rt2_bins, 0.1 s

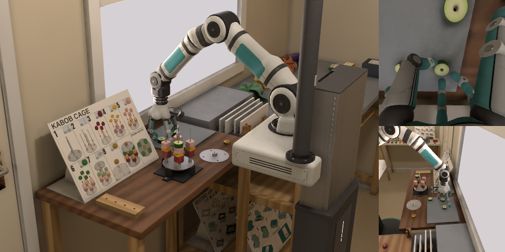R 663 -84 899, 0 0 -100, 79 61 0, 41, tips 0 -28 147, 112 -36 130, 17 23 147, -16 23 147, -112 -37 130. Base. Camera -640 1687 1918, 50 -76 -41, -84 -55 0

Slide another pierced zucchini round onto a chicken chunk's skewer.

0 128 128 125 128 128 128 189 128 128 128 128 128 128 128 128 128 128 128 128 128 128 128 128 128 128
